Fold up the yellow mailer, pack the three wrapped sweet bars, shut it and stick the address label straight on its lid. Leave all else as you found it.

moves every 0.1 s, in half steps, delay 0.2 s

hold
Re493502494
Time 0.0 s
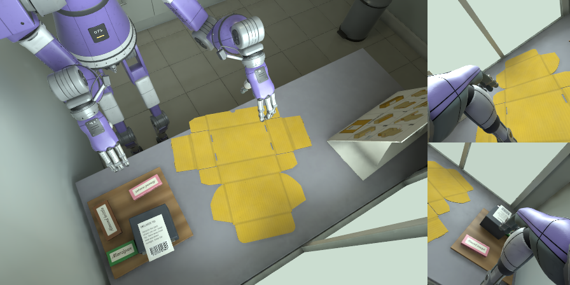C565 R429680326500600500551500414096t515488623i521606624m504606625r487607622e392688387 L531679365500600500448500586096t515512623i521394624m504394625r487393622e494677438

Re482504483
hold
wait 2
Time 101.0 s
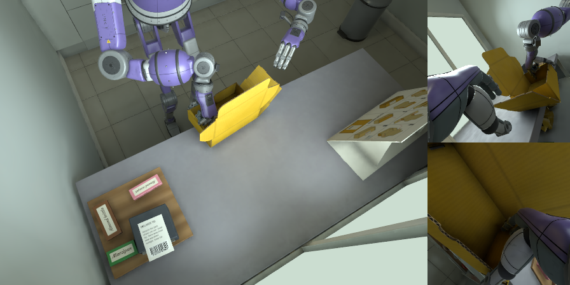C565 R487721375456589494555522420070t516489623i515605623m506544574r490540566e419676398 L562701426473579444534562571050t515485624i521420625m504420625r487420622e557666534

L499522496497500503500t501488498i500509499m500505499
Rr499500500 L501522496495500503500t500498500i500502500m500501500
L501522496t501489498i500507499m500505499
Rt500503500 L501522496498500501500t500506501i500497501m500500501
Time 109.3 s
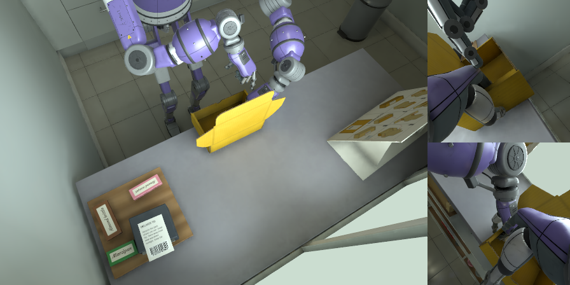C565 R523698406484598512576520439072t515488623i517606624m506544574r490540566e442668397 L539725388495600496588507546003t515460622i517442624m504441624r488440621e555669471

Ri497502499
R498500500500500500500i498502499
hold
Ri499501500 Lr500502500
hold
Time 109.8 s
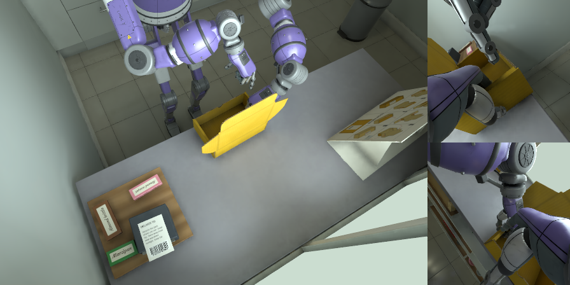C565 R523698406483598513577521439071t515488623i516605624m506544574r490540566e442668397 L540725386495600497589505545003t516460622i520441624m504442624r488442620e554667466

hold
R500500502 L500500502t503470484r500503499
R497500503 L499500504
hold
hold
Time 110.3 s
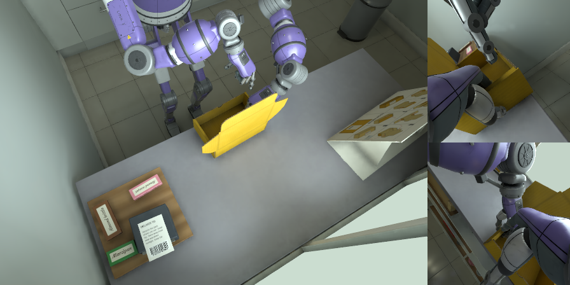C565 R523698406484598513577521439072t515488623i515606624m506544574r490540566e442668397 L540725387495600498589505545003t516460622i520441624m504442624r488443620e554667467

hold
B503500500
L500500500500502500500 B513498500
R502500499 B529495500
B544492500
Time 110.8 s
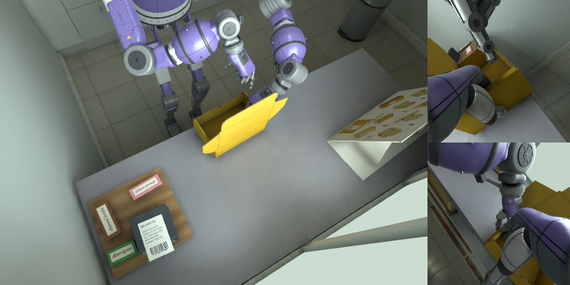C565 R523698406484598513577521439072t515488623i515606624m506544574r490540566e442668397 L540725387495600497589505545003t516460622i520441624m504442624r488443620e554667467

Lt502470485r501504499 B552491500
B552491499
B545492499
B530495500
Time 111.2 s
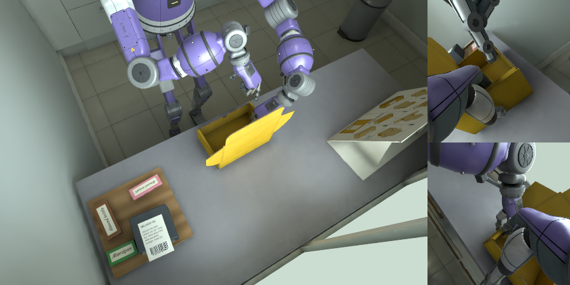C565 R528698391483598513577521439072t515488623i515606624m506544574r490540566e447668382 L545725372495600498589505544003t516460622i520442624m504442624r488443620e559667452

hold
hold
hold
hold
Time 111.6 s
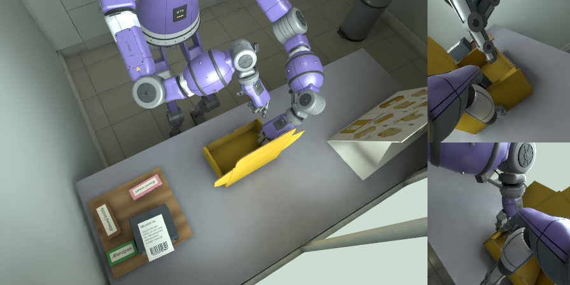C565 R533698377483598514577521439072t515488623i515606624m506544574r490540566e452668369 L550726358495600498589505544003t516460623i520442624m504442624r488443620e564667438

hold
Lt502471485m501510495r500504498
hold
hold
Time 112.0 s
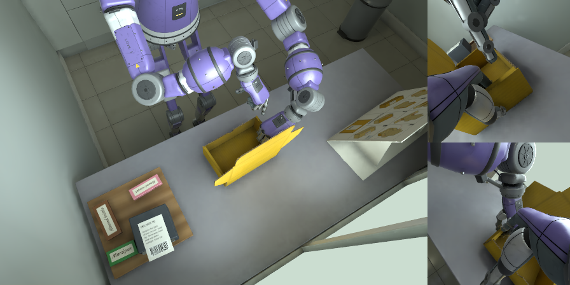C565 R532698379483598513577521439072t515488623i515606624m506544574r490540566e451668370 L549725360495600498589505545003t516460623i520441625m504442624r488443620e564667440

hold
R499504498500498500500
R491520494500492500500 L500502500t500477489i500518493m500508496
R484536490500484500500 L500506500t499482492i500515494m500507497r500503499
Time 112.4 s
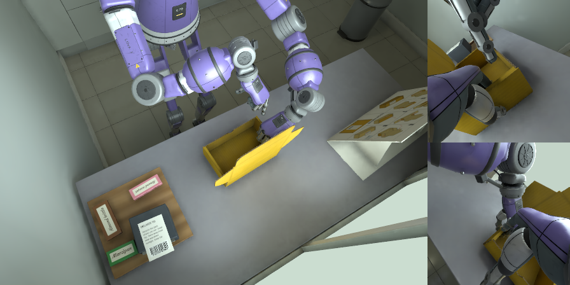C565 R532698379484598513577521439072t515488623i515606624m506544574r490540566e451668370 L549725360495600498589505544003t516460623i520441624m505442624r488444620e564667439

R481542487500484500500 L500508500t498485494i500513495m500506497r500502499
R487538488500488500500 L500506500t498487495i499512495m500505497
R493532496500494500500 L500504500t498488496m500504498
R496524501 Lt498488496i499511496
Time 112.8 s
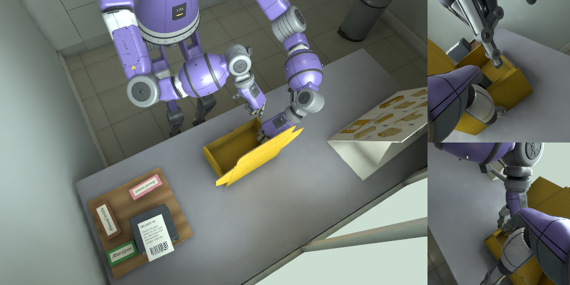C565 R530704377482598511582521446072t515488623i515606624m506544574r490540566e447670369 L549726360495600498589505544004t516461623i521441625m505442624r488444620e564667439

R496518501 Lt498488496i500510497r500501500
R496518501 Lt498489496m500503499
R493524502
R493528502501500502500 Li499510496r501502499
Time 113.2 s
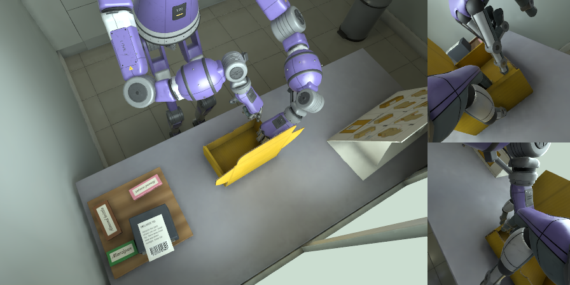C565 R529708377483598511583520448072t515488623i515606624m506544574r490540566e444671370 L549726360495600498589505545004t516461623i521442625m504442624r488444620e563667439

R491534502 Lt499490496i499509496
R492538500i502499501
hold
Ri503497502
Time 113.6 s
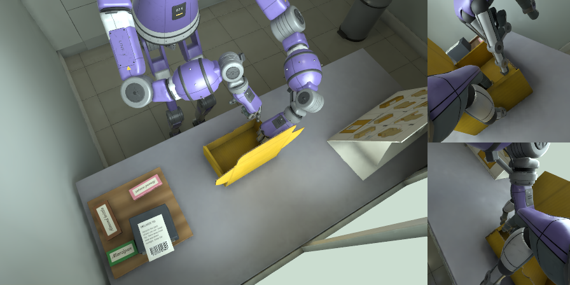C565 R529709377487599509584516449072t515488623i513607623m506544574r490540566e442673371 L549726360496600498589505545004t515462623i521442625m504442624r488444620e563667439

hold
R495528497i502496502
R495512495i500494502
R500492494i499492503
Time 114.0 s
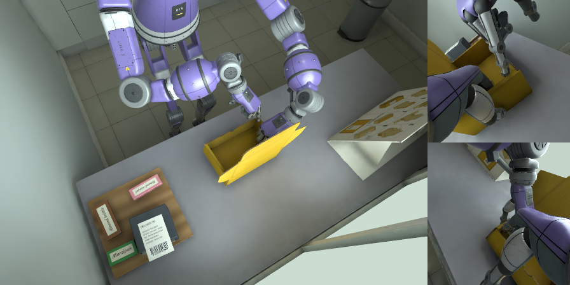C565 R528710378489599508585513449073t515488623i516609622m506544574r490540566e440674371 L549726360496600498589505545005t515462623i520442625m504443624r488444620e563667439

R505474495
R509464498i500494502
R505470497i500501500
Ri500503499
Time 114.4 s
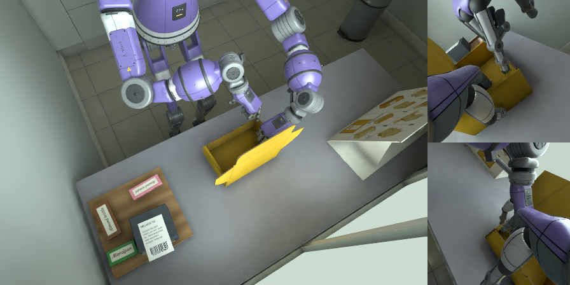C565 R528708377485598510584518449070t515488623i516603625m506544574r490540566e443672370 L549726359495600498589505544004t515462623i521442625m504443624r488444620e563667439

hold
R500500500i500502499
R495498497 Lt500492498i500506498m500502499r500501499
R467494477e465492483 Lt500497499i500502499m500501499r500501500
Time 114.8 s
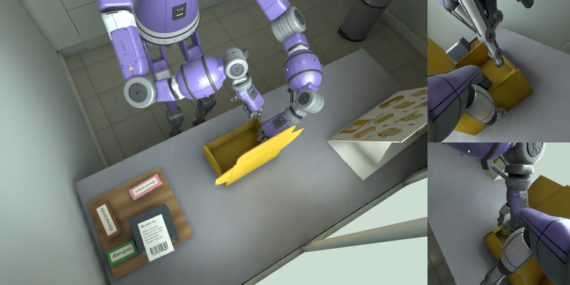C565 R529704376483598511583520449071t515488623i516604624m506544574r490540566e445670369 L549726359496600498589505544004t515462623i521442625m504442624r488444620e563667439

R438490453t500502501i499498501e434488475 Lt500501500i500499500m500499500r500499500
R433492439500496498500t500504501i499496500e422486474 L500498500i500499500m500499500r500499500
R450496439500488494500t500505501 Lt500502500i500499500m500498500r500498500
R472504439498478491500t500505501i500499500 L500498502t500502500i500498500m500497500r500497500
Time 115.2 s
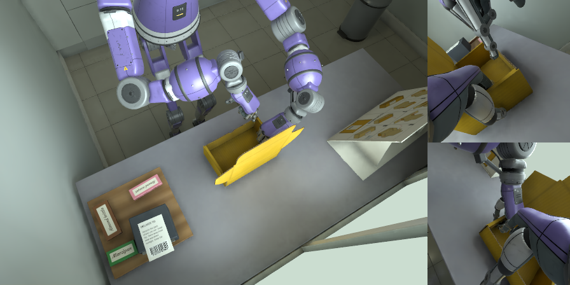C565 R523703372482598510583520448069t515488623i516601625m506544574r490540566e438669366 L549726360495600498589505544006t515463623i521440625m504442624r488443620e563667439

R489506437497472489500t500507502i500496501 Lt500504500i500496500m500496500r500496500
R497510433495468488500t500501500i500501500 L500498500t500503500
R499510434495466486500t499500500i500498500 L500494500t500504500m500497500r500496501
R500510436497466487500t500505501i500492501m500500498r500500498 L500472500t500504501i500499500m500498501r500496501
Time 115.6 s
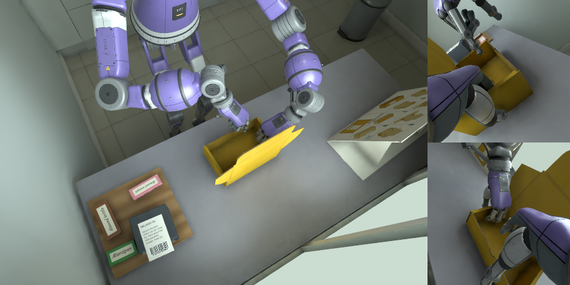C565 R516703359487599507591515460060t515495625i515597626m506544574r490540566e426666363 L549726360495600497589505544012t515466623i521438625m504438624r488440620e564667439

R500512436497466487500t500514502i500484502m500500497r500500497 L502448500t500504501i500499500m500498501
R500522442495470488500t500499500i500502500m500500501r501500500 L504428501500498500500r499498501
R499538454496476491500t500500499i500502500m500499500r501500500 L507426504500496502500t500504500i500497500m500497500r499496500
R501562473498486493500t500492498i500511498m500500502r500500502 L517434506497490505500t500509500i500491500m500492500r500491500
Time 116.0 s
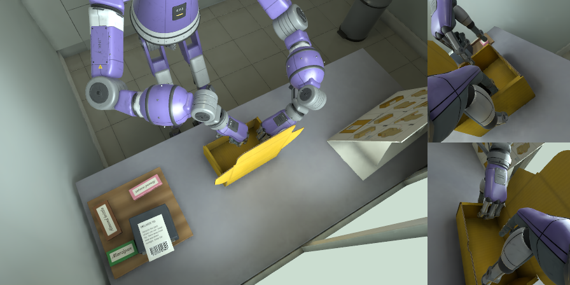C565 R516705345495600502598505483050t515501626i515588627m506544572r490540564e422663361 L549720360496600497589505544020t515470624i521435625m504435625r488435621e565665440

R499582487499492496500 L530448512494484509500t500514500i500486500m500487500r500488500
R499584498 L541466519491476510500t500517500i500484500m500484500r500484500
R500570500 L550474523489470512500i500488500m500487500r500488500
R500552500 L558480525488466513500m500493500
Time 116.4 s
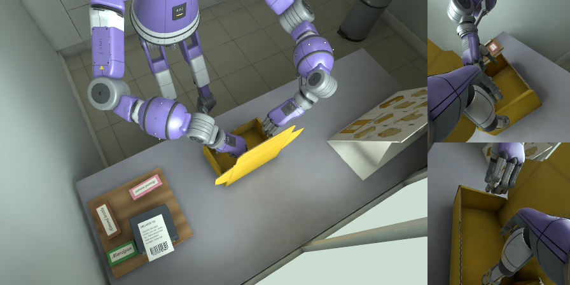C565 R516717338500600500600500495057t515497625i515596626m506544574r490540566e423666363 L553706361493600495586509550037t515479624i521426625m504427625r488426621e570662445

R500536500 L556482525488466515500r500497500
R500528500 L558484525488466515500e515498568
R500524502 L554484522486468513500
R498524501 L555488510489470512500
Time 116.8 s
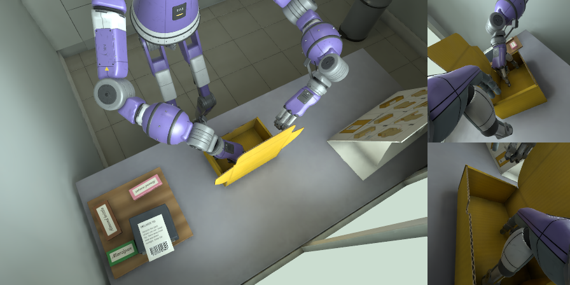C565 R516729338500600500600500496060t515496625i515598625m506544574r490540566e425670366 L564701365486598484571521568061t515491624i521415625m504415625r488415621e575663458

Ri500502500 L553492495491476510500
Rt500503500 L549496469492484508500
Rt500504500i500504499 L546500450493492504500
L534502439493496504500
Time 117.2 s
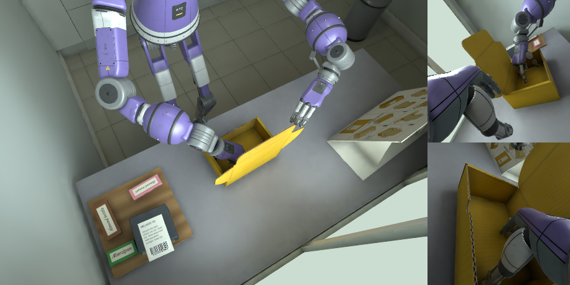C565 R517729338501600500600499496061t515493624i515596626m506544574r490540566e425670366 L574698367482594473553533578062t515492624i521415625m504415625r488414622e576663467

Rt500505501 L517504440493496504500
Ri500505499 L489506448490494506500
Rt500506501 L464506462488494507500
Ri501504499 L454506492491492504500
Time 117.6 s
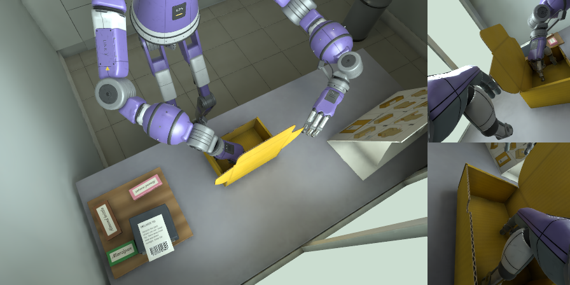C565 R516729338501600500600499496062t515493623i515596626m506544574r490540566e425670366 L581698357479592467548539579062t515492624i521415625m504415625r487414622e574663455

Rt500507502 L456502526496490501500
Rt500508502 L457502545498486500500e509510585
L454504544500480500500e509502587
Ri500501500 L448504534502474500500e507498576
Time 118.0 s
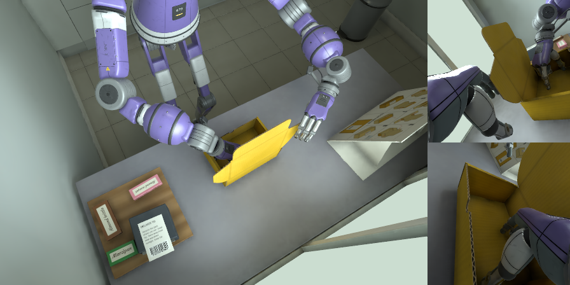C565 R516729338501600500600499496063t515493624i515599625m506544574r490540566e426670366 L573699355479589460542545579062t515492624i521415625m504415625r487414622e571668460

Rt499509501 L440504524504470499500i501500501e503498559
L435502510504470499500i502499501
L436498498502468500500
Rt500510502 L442496483502466500500i503499500
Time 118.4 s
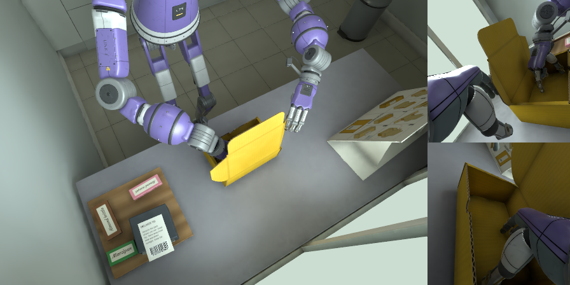C565 R516729338500600500600500496063t515493624i515599625m506544574r490540566e426670366 L563700362487590458527544586061t515492624i520415625m504415625r487414622e573668476

Ri501500501 L451496473502464499500
L458496464504464499500i502498500
Rt500511502i501499501 L463496466504468499500
R498524501500500500500t500508501 L472494495506482500500
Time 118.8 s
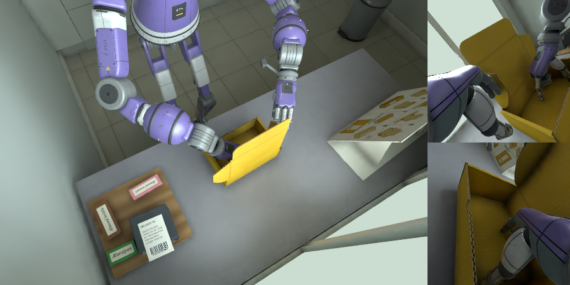C565 R516729338500600500600500496062t515494624i515599625m506544574r490540566e426670366 L552699361497591458506542590061t515492624i521416626m504415625r487414622e565678475

Rt500511502i500493502m500500499r500500499 L480496530508496500500
Rt500517502i500486502m500500497r500500497 L485498552510504501500i500498499
R495524503t500521502i500482502 L487498552510506501500i500498499
Rm500500497r500500497 L492500533508506500500i499500499
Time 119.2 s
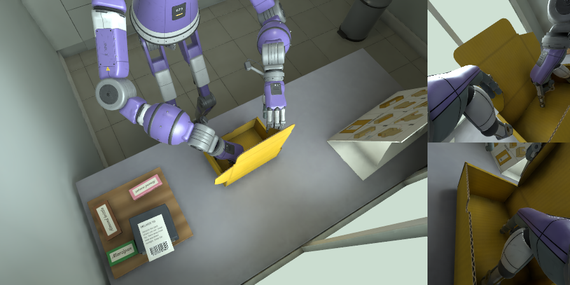C565 R516729338500600500600500496062t515494624i515599626m506544574r490540566e426670366 L545698361503592461493539592062t515492624i522415626m504415625r487414622e556685472

Rm500500497r500500497 Li499501500
Rt501515501i501489501m500500497
Rt501510501i501493501m500500497r500500497
Rt500506501i500496501m500500497
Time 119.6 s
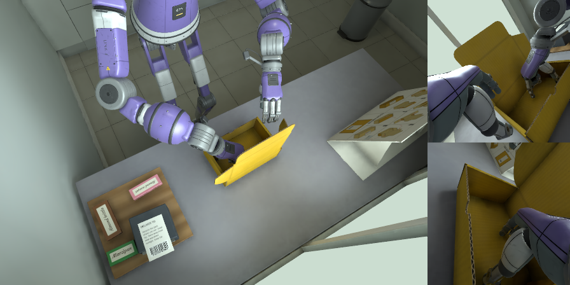C565 R517729338501600500600499496054t515499625i515593627m506544570r490540562e426670366 L543697369501594466496534594062t515492624i521414625m504415625r487414622e558683477

Rt500503500i500499500m500500497r500501497
Rt500501500i500501499m500500497
Rm500500499r500501500 L503500495
Rt501500500i500502499m500500501
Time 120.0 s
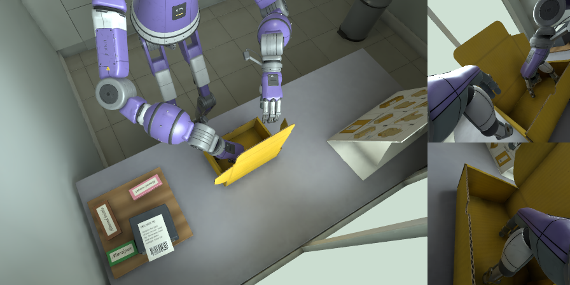C565 R517728338501600500600499496052t515501625i515592627m506544566r490541559e426670366 L543697368501594466496534594062t515492624i521414625m504415625r487414622e558683477

Rt500499500m500500503r500500502
Rt500498500i500503500m500500503r500500503 L501502496
Rm500500503r500499503
R491514502t500497500i500504500m500500503r500499503 L498502491504502499500
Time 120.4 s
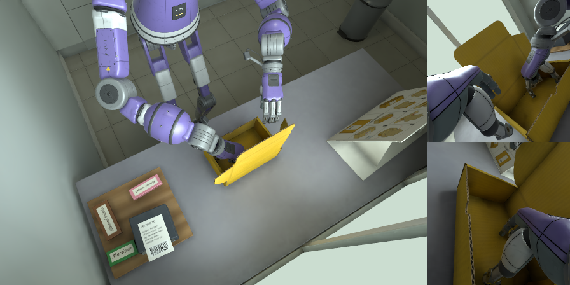C565 R517729338500600500600500496052t515500625i515592626m506544566r490542559e426670366 L544697368501594466496534594062t515492624i521414625m504415625r487414622e558683477

R491492502m500500503 L495502480513508499500
R494460500r500500502 L493500471518514501500
R500424498t501500500i501499500m500500502e485470480 L491500471520516501500
R500410498t500498499i500502499m500500504r500500503e486462476 L485504469521516499500
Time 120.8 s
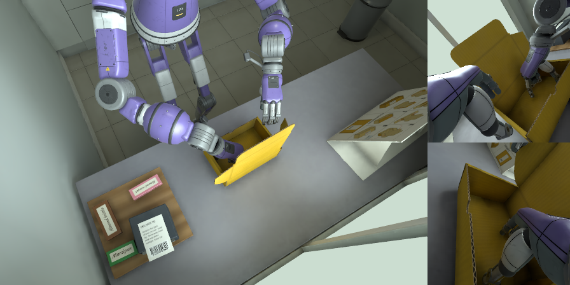C565 R516728338500600500600500496056t515499625i514596626m506544570r490541562e425670366 L543698366501595469499531595062t515492624i521414625m504415625r487414622e559683473

R495410497i500502499 L478510463519516499500
R493444496m500500502 L484510473513510499500
R496478499502500499500t500499500
R500500502
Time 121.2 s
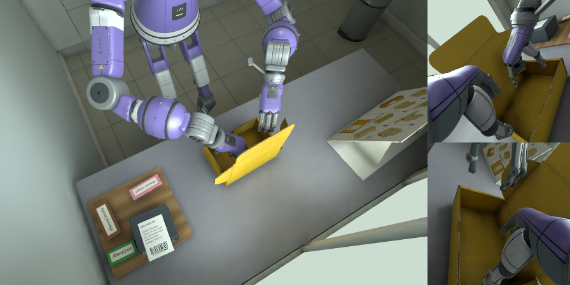C565 R516712338500600499600500496059t515497624i515597625m506544574r490541565e422664362 L540698360499599483510517598062t515492624i521414625m504415625r487414622e561679460

hold
R500502500
R500500500 L500500500
R500494500 L496500499502502500500
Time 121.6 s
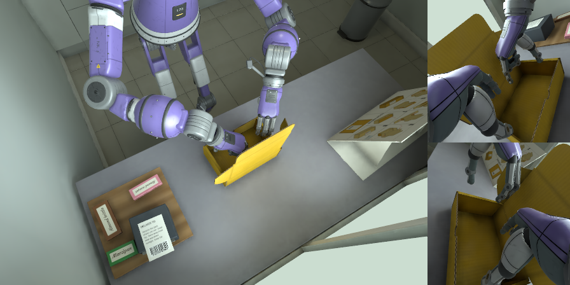C565 R515708338501600500600499496060t515496624i515598625m506544574r490541566e421663361 L539699359499599486512515598062t515492624i521414625m504415625r487414622e561678458

R498488500 L492502498504502499500
R482476489499498496500 L482512483509506498500
R463464474500496492500 L470520463515510498500
R439466455502494486500 L464528454517512498500
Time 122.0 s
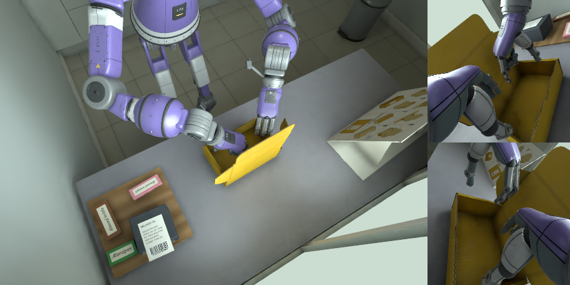C565 R515707338501600500600499496060t515496624i515598625m506544574r490541566e421662361 L538699359499599488513513598062t515492624i521414625m504415625r487414622e561678457

R424480443501490480500 L466540456515512498500
R415492437502490478500 L475552469511508499500
R415494437502490478500 L484558481
R414494434502490478500 L490566491
